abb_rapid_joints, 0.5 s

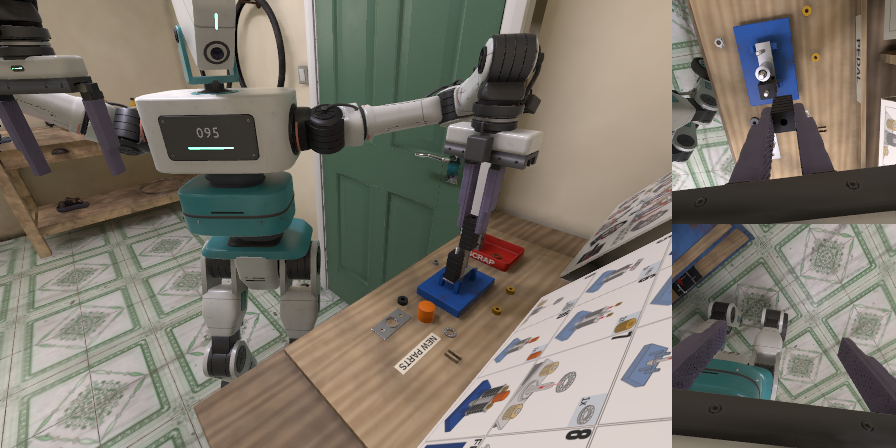R joints 132 44 -87 114 -48 105 -103, 304 -165 1158, 0 0 -100, 0 -100 0, 128. L joints 63 103 -42 108 103 -108 -38, 290 520 1046, 1 0 -100, 73 69 0, 22. Torso joints 341. Camera 784 307 1309, -88 -6 -48, -5 100 -2
T_ROB_R: MoveAbsJ [132.0,43.9,-87.1,114.1,-47.8,105.0,-103.0], vmax, fine, tool0;
T_ROB_R: g_MoveTo 128.0;
T_ROB_L: MoveAbsJ [62.5,103.2,-41.7,107.6,102.9,-107.9,-37.6], vmax, fine, tool0;
T_ROB_L: g_MoveTo 22.2;
Set_torso [341.3];

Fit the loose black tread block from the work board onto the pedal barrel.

T_ROB_R: MoveAbsJ [132.0,43.9,-87.1,114.2,-47.9,104.9,-102.9], vmax, fine, tool0;
T_ROB_L: MoveAbsJ [58.3,120.7,-45.9,109.2,110.3,-99.4,-50.3], vmax, fine, tool0;
T_ROB_L: g_MoveTo 0.4;
